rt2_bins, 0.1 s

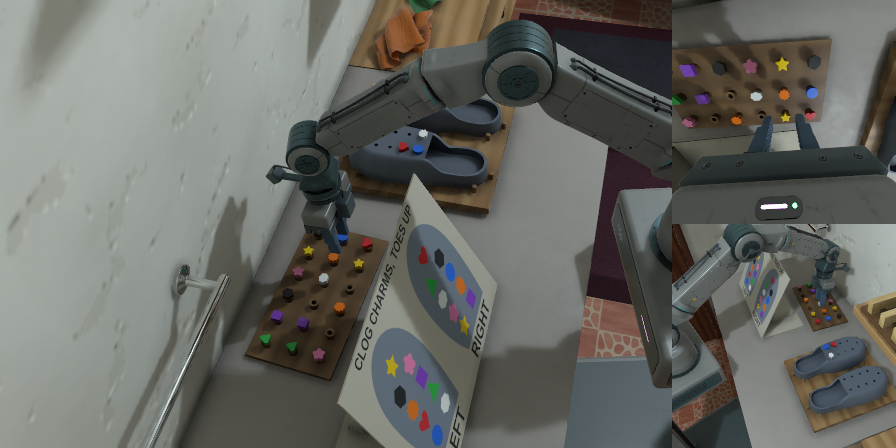R 666 -68 94, -13 4 -99, -32 -95 0, 32. Base. Camera 564 863 1272, 7 -63 -77, -100 -1 -8

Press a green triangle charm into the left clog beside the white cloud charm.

0 137 144 125 127 125 127 180 128 128 128
